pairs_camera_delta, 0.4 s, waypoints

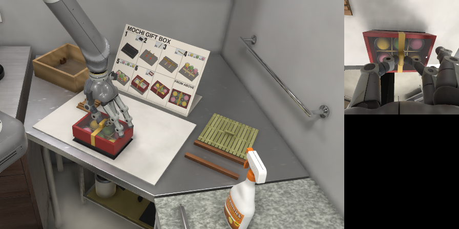R -249 20 1120, -4 81 58, 90 29 -33, 10, tips 0 -19 175, 30 95 177, 0 15 176, -30 95 176. Camera 845, 12 -78 -62

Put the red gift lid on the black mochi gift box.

position x=-2 y=+7 z=+5 rotation rx=+0.0 ry=+0.0 rz=+0.0 grip=-10 thumb thumb_x=+0 thumb_y=+12 thumb_z=-4 index index_x=+0 index_y=+0 index_z=+0 middle middle_x=+0 middle_y=-17 middle_z=-7 ring ring_x=+0 ring_y=+0 ring_z=+0
